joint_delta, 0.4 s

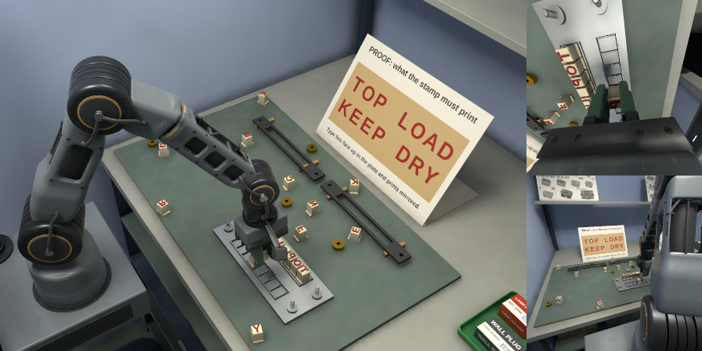R joints 24 20 119 -7 39 72, 416 -171 92, 0 -8 -100, -100 0 0, 19. Torso joints 504. Base. Camera -12 -851 1070, 39 62 -69, 84 -54 0

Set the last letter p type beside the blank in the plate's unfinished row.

R496533502486467518481 B500500500
